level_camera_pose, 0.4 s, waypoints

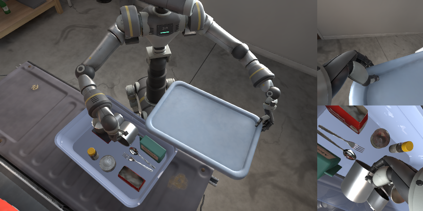R -146 1009 442, 43 73 53, -51 68 -52, 0, tips 14 36 102, 17 48 104, 5 45 106, -9 36 47, -18 35 42. L 621 981 486, -64 63 -44, -75 -40 53, 24, tips 16 -19 105, 19 -58 106, 3 -54 107, -10 -47 102, -22 -46 91. Camera 1132, 4 85 53, 100 -5 0
R463752361543573553449568448000t500500500i500500500m500500500r500500500l500500500 L655745372436563456425460553024t500500500i500500500m500500500r500500500l500500500

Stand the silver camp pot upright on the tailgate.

R458750354542574553448567447000t504529482i500482491m498475480r500499500 L655745372436564457425461554009t494455477i497533485m501520489r501505498
